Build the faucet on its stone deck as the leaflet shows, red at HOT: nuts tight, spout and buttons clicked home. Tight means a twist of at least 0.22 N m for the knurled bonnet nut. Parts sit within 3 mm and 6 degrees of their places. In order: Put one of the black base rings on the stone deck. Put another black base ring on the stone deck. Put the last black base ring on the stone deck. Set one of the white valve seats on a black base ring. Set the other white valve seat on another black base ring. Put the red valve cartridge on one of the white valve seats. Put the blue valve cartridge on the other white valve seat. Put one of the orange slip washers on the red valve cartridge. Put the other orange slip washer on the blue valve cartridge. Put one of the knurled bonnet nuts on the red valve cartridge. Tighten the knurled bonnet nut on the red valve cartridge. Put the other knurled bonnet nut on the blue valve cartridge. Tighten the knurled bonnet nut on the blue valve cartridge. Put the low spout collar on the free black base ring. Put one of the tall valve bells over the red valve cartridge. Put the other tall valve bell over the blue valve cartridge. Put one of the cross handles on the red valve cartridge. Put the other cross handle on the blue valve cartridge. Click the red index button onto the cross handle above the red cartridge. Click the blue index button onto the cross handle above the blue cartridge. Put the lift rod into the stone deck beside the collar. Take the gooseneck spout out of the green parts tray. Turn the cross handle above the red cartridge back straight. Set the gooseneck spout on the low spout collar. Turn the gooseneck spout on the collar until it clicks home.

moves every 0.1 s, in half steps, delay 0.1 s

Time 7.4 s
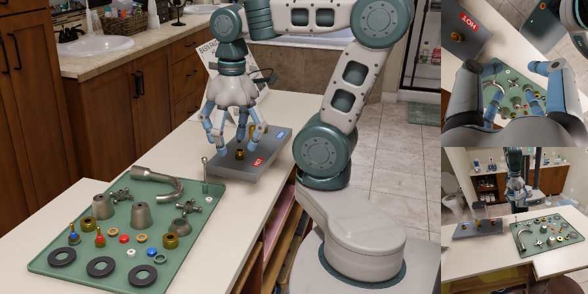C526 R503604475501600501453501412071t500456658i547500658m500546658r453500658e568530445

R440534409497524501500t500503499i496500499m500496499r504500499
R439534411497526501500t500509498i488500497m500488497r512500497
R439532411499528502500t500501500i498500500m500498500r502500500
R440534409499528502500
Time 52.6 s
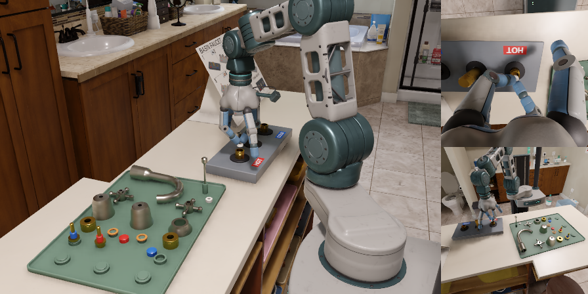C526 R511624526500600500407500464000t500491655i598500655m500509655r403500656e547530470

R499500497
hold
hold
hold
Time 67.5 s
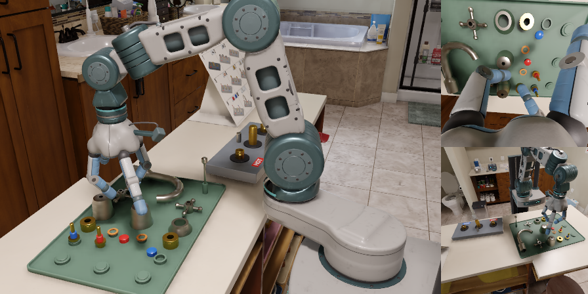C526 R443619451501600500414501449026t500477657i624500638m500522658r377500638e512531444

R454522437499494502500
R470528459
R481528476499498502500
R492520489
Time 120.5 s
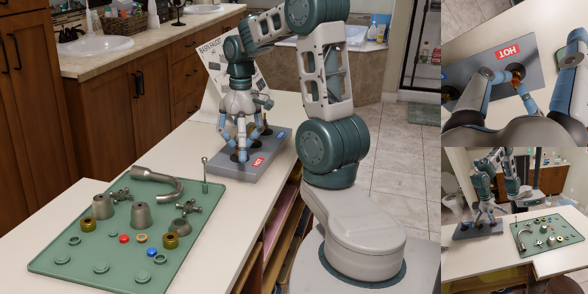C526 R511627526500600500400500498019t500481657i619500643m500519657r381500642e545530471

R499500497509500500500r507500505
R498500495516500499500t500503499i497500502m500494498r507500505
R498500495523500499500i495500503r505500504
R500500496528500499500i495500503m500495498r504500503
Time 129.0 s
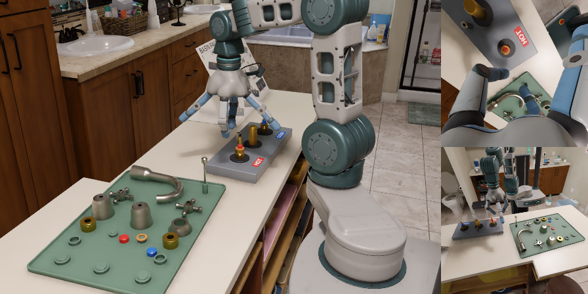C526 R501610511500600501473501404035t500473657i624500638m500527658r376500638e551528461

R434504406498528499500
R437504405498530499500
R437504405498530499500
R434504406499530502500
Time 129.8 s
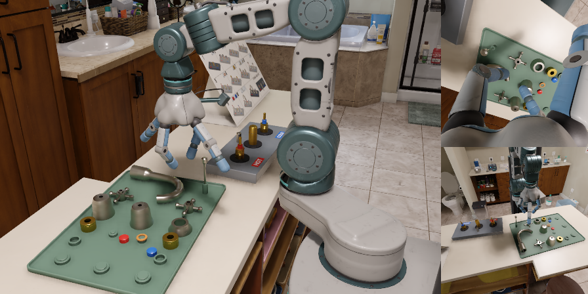C526 R474611470501600501435501424035t500473657i624500638m500527658r376500638e540527449

R438514408499526502500
R439526414499524502500
R448548427499520502500
R461566445499516502500
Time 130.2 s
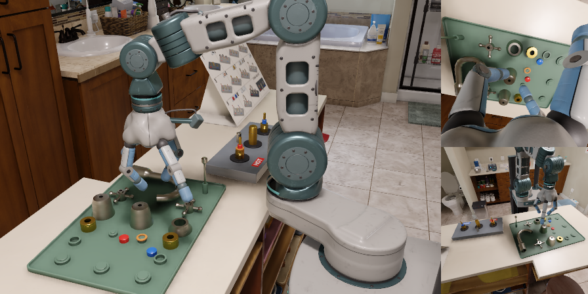C526 R461614451501600501421501439035t500473657i624500638m500527658r376500638e529527443

R480568469497510501500
R493560487
R498544499
R499528502
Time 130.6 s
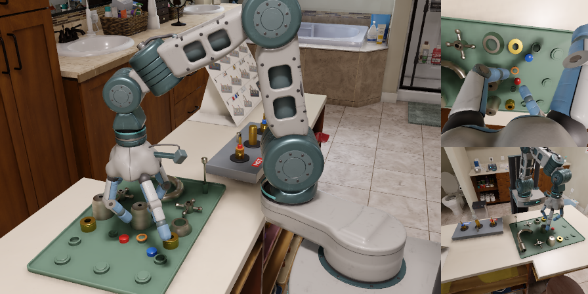C526 R456628442501600500416501446035t500473657i624500638m500527658r376500638e519528441

hold
R502504501
R502500501
hold
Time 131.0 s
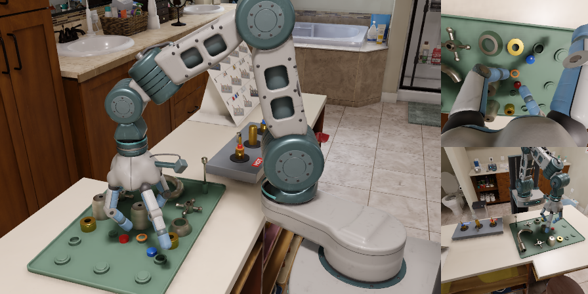C526 R456632442500600500416500446035t500473657i624500638m500527658r376500638e517529441

hold
R500510500t500504500m500495500
R500520500
R498528499t500504500m500495500
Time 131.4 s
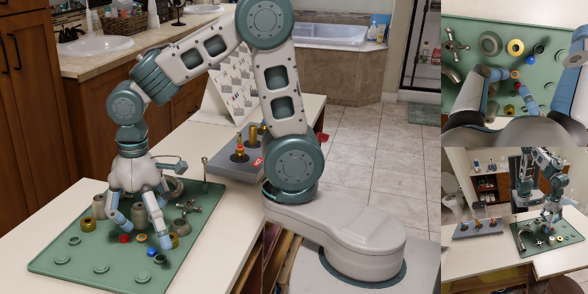C526 R456633442500600500416500445032t500475657i624500638m500525658r376500638e517529441

R500530500t500501500m500497499
R500526500502502501500t500504499i497500503m500494498r503500502
R500518500t500501500i500500501m500498499r500500499
R500508500500500500500t500503499i497500503m500494498r502500502
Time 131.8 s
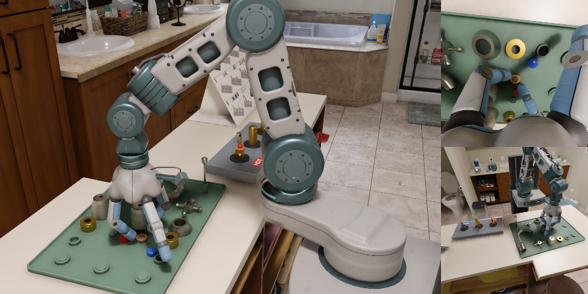C526 R455639442500600500416500446023t500478657i623500639m500520657r378500639e513530441

Rt500500501i501500499m500502501r498500498
R500500500i501500499
Rt500499501
Rt500505500m500497501
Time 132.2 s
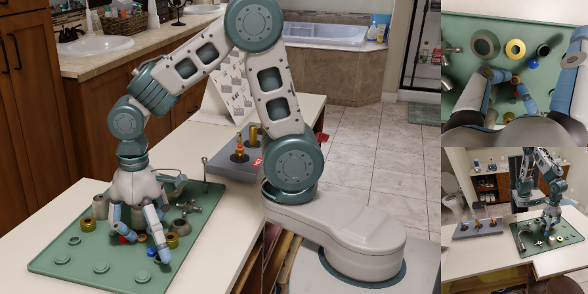C526 R455640442500600500416500446022t500479657i623500639m500520657r376500638e512530441

hold
Rt500505500m500495500
Rt500505500m500495500
Rt500505500m500495500
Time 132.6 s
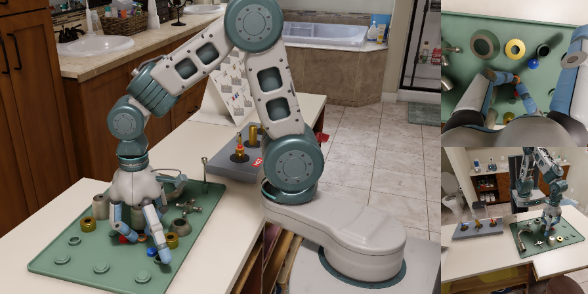C526 R455640442500600500416500446014t500484657i623500639m500517658r376500638e512530441

Rt500505500m500495500
Rt500506500m500494500
Rt500506499m500494499
Rt500501500m500494500
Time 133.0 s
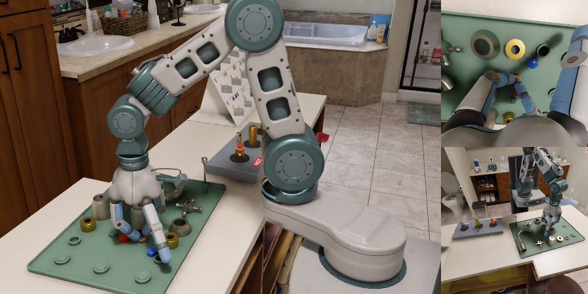C526 R455639442500600500416500446004t500489658i623500639m500512658r376500638e512530441

Rt500503498m500496498
Rt500506496i497500502m500492495r502500502
Rt500509496i493500506m500490494r507500506
Rr507500506
Rt500508496i493500505r507500506
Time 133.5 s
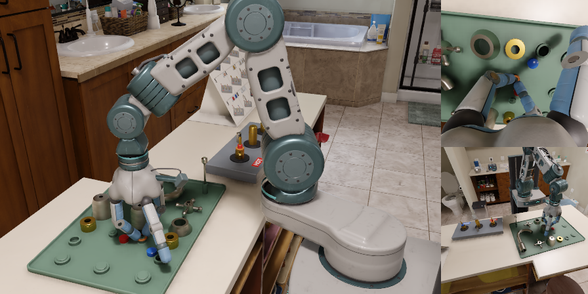C526 R455639442500600500416500446003t500489658i621500640m500511658r377500640e512530441

R500504500i493500505m500489494r507500505
Ri493500505r507500505
Ri493500505r507500505
R500502500i493500505r507500505
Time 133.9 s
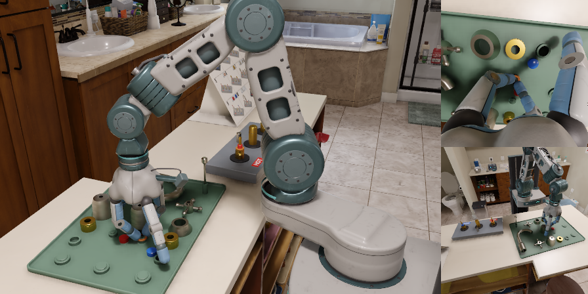C526 R455639442500600500416500446003t500489658i613500647m500511658r386500647e512530441

R500486500i493500504r507500505
R500466500i493500504r507500504
R500436500i493500504r503500502
R503414504i493500504
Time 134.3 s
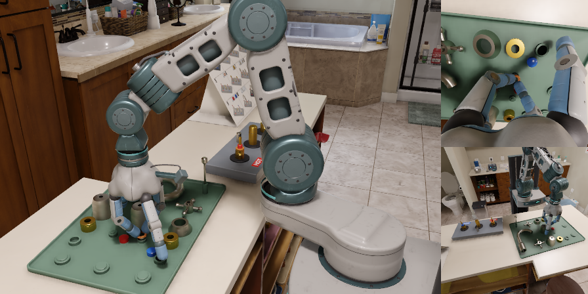C526 R455636442500600500416500446003t500489658i605500652m500512658r394500652e515529441

R510404519500502500500r502500501e553492510
R523406537501504498500i497500501r501500500
R539426564501508498500
R549450583500508500500i499500500r501500500
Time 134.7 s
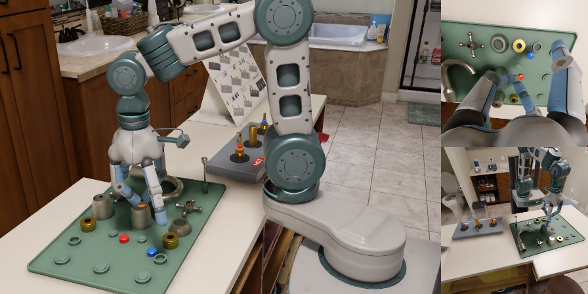C526 R458617446500600500415500447003t500489658i598500656m500512658r397500654e526527442

R557476594498508499500r504500502
R559492597499510497500
R559500597501510498500r505500502
R559500597500510500500
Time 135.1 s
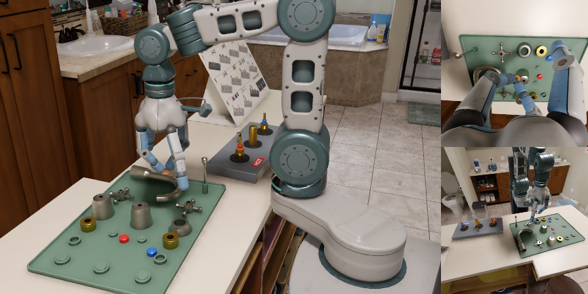C526 R469610465500600500412500453003t500489658i597500656m500512658r399500654e536527447

R559500597500512500500
R558502599501512498500
R558502596503512499500
R558500596502512501500
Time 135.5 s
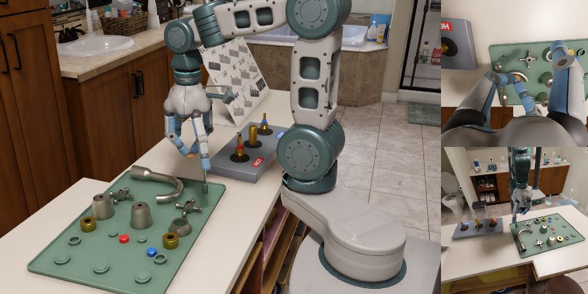C526 R481610486500600499408500460003t500489658i597500656m500512658r403500656e542527452

R559500597500512500500
R559502597501512498500
R559502597503514499500
R559500597503514499500
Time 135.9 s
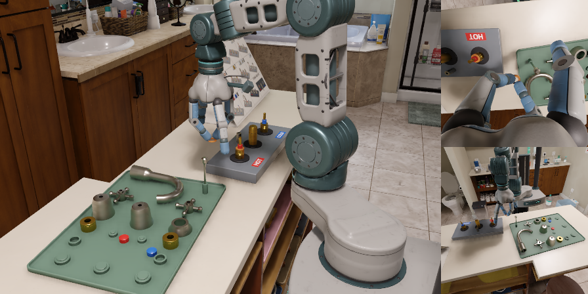C526 R494610507500600499405500468003t500489658i597500656m500512658r403500656e544528459

R559500597502512501500
R558500596500512500500
R558500596500512500500
R558502596503510499500
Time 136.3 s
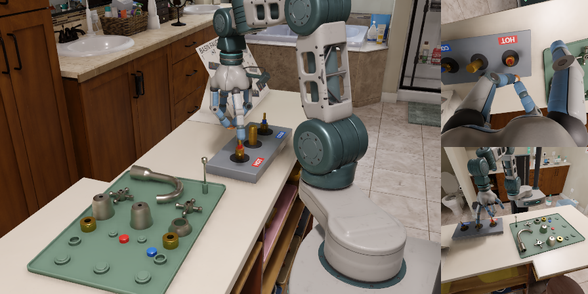C526 R506610528500600499403500477003t500489658i597500656m500512658r403500656e544530469

R559502597503510499500
R559500597503510499500
R558502596502510501500
R554502594502508501500
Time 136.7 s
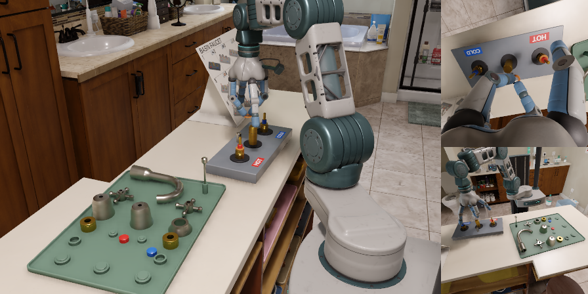C526 R519610549501600499401500485003t500489658i597500656m500512658r403500656e545535484

R550504585503508499500
R543508573503506499500
R529514552502504501500
R519518533502504501500
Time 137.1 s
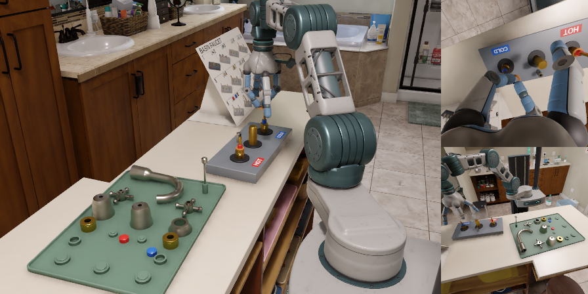C526 R530611568500600499400500490003t500489658i597500656m500512658r403500656e547545498

R509514516
R502508505
hold
hold
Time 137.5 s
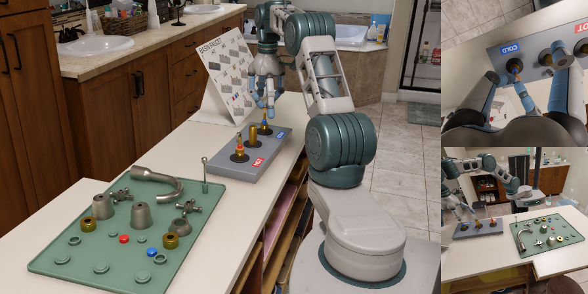C526 R533614572500600500400500492003t500489658i597500656m500512658r403500656e548548502

hold
hold
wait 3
R500502500
R500506500
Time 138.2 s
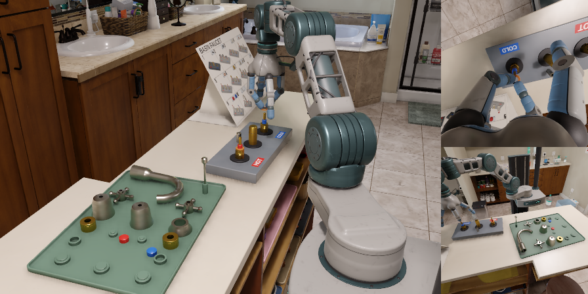C526 R532615572500600500400500492003t500489658i597500656m500512658r403500656e548548502

R500510500
R502512501
R503512499
R501512498
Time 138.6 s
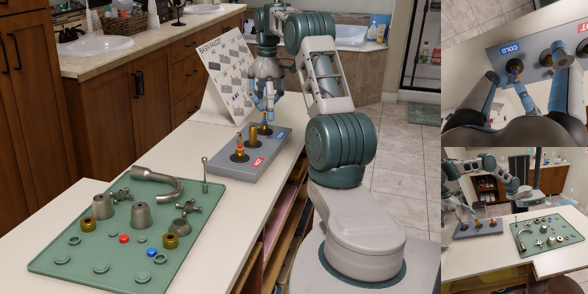C526 R533617572500600500400500492003t500489658i597500656m500512658r403500656e548548502

R500510500
R500512500
R500512500
R500512500
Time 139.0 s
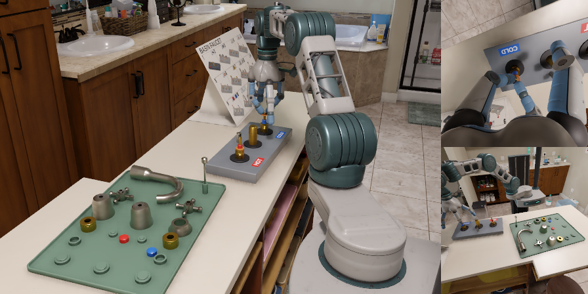C526 R533619572500600500400500492003t500489658i597500656m500512658r403500656e548548502

R500512500
R500514500
R500516500
R500516500
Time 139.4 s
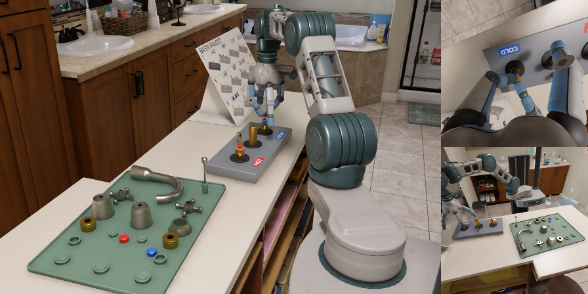C526 R533621573500600500400500492003t500490658i597500656m500512658r403500656e548549502

R500512500t500506497i501500500m500490495r499500500
R501510498i502500499r498500499
R501510498t500507497m500489495r498500499
Rm500489494r499500500
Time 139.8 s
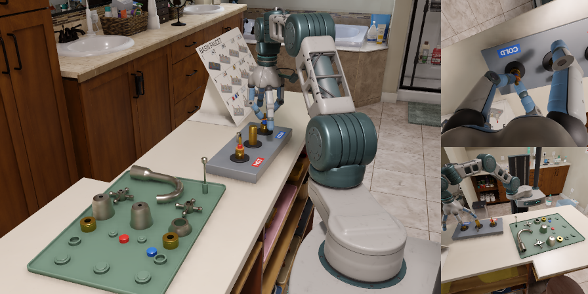C526 R533623573500600501400500492003t500490658i599500655m500512658r401500655e548549502

Ri499500500r501500500
hold
R500500500500500500500
hold
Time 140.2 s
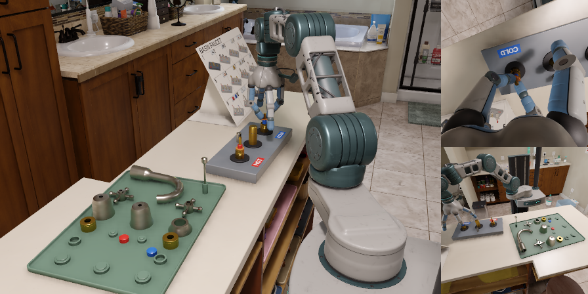C526 R533623573500600501400500492003t500490658i598500655m500512658r402500655e548549502

hold
hold
Rt500507496i500500501r500500501
Rt500504497i504500499m500491495r496500499
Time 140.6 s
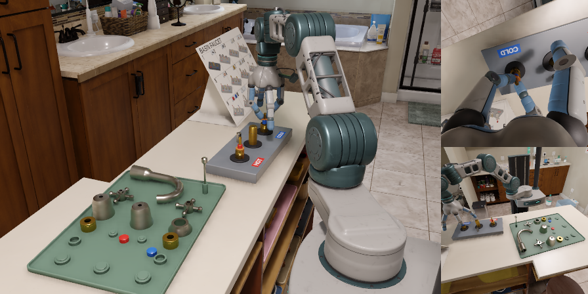C526 R533623573500600501400500492003t500490658i598500655m500512658r402500655e548549502

Rt500497499i515500492m500500498r485500492
Rt500490500i518500489m500507499r481500488
Rt500489500m500510500r481500487
Ri513500490r486500490
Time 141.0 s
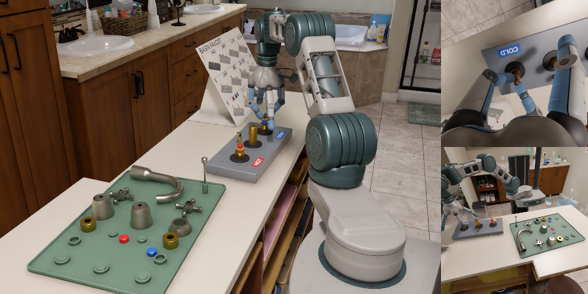C526 R533623573500600500400500492011t500485657i612500648m500514657r388500648e548549502

Ri511500491r491500492
Ri508500493
hold
hold
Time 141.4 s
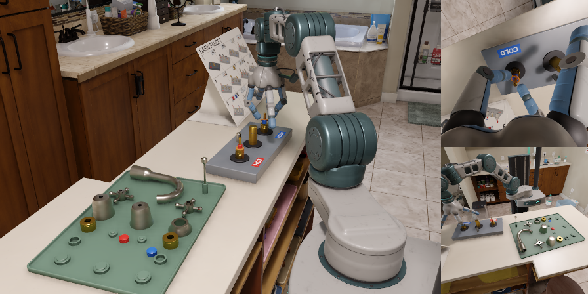C526 R533623573500600501400500492024t500478657i623500639m500522658r377500639e548549502

R498506499t500494500m500506500
R497512496498506499500
R497510496498536499500
R499504497500570500500
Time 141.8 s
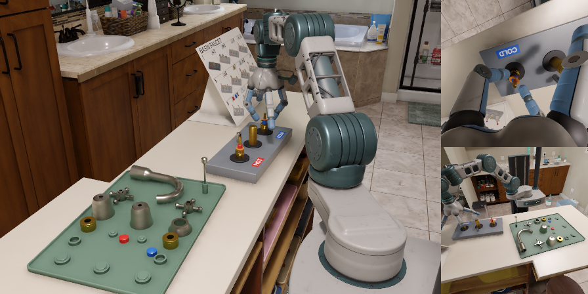C526 R532625572500600500400500497034t500473657i624500638m500526658r376500638e548549503

R500500500500586500500
R500500500500590500500
R500500500500590500500
R500500500501590498500
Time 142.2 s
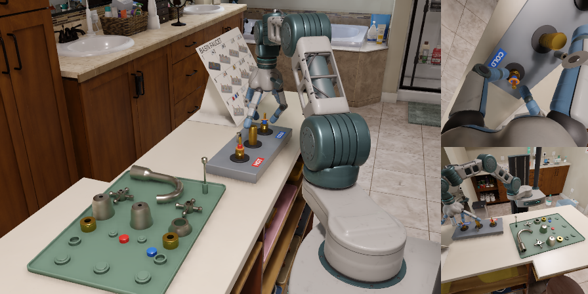C526 R532625572500600500418500557036t500472657i624500638m500527658r376500638e546549502

R500500500500590500500
R498500499500590500500
R500500500500588500500
R500500500500582500500
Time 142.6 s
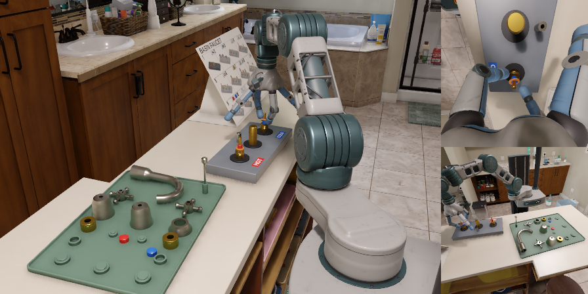C526 R532625572500600500471500596036t500472657i624500638m500528658r376500638e544549502

R501508498500552500500
R500516496
R501516494500502500500
R499512493
